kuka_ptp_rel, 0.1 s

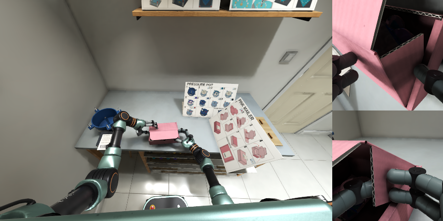R joints -6 -1 75 112 -36 -27, 544 -106 890, 83 55 -7, 54 -84 -7, 4, tips 0 -13 131, 12 8 132, -12 9 131. L joints 22 -1 72 42 -87 -81, 556 74 906, 10 -68 -73, -11 72 -69, 65, tips 0 40 143, 12 -43 145, -12 -43 145. Torso joints 821. Base. Head -3 48. Camera 126 -4 1581, 67 -3 -74, -5 -100 0

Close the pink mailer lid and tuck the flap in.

R: GRIP(0.4)
R: SET_thumb({thumb_x 0.0, thumb_y -1.1, thumb_z 1.0})
L: GRIP(84.6)
L: SET_thumb({thumb_x 0.0, thumb_y 2.1, thumb_z -0.5})
